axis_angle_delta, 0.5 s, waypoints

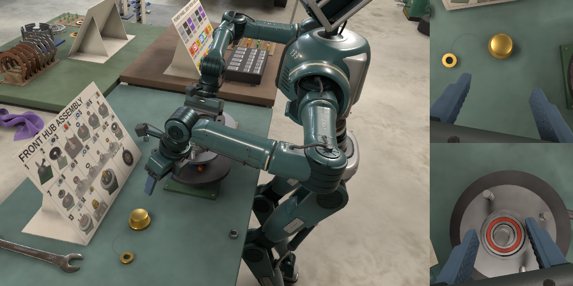R 365 227 176, 6 42 -91, 99 -16 -1, 56. L 394 487 196, 31 -12 -94, -35 -94 0, 69. Base. Camera 126 1195 845, 15 -81 -57, -97 -23 6

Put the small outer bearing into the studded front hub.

right position: -1.3 -2.4 2.0; rotation: -0.51 0.35 0.79 4.6; gripper: 5.6
base: 0.0 0.0 0.0
